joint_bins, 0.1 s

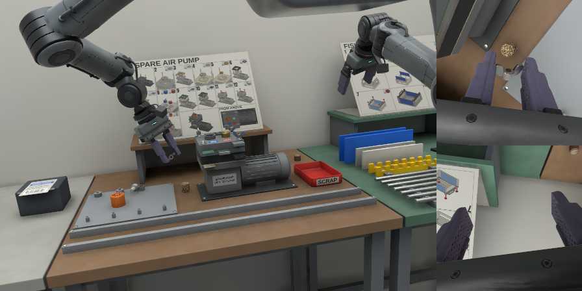R joints -19 2 5 138 -2 -82 -15, 416 -288 1135, 60 -8 -79, -17 96 -23, 94. L joints 25 61 -45 94 -70 -4 128, 384 323 989, -4 -40 -91, -38 85 -36, 32. Torso joints 642. Base. Camera -669 340 1268, 96 -15 -24, -17 -98 -9

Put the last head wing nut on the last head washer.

128 128 128 128 128 127 128 255 130 131 125 128 128 153 148 72 127 128 128 128
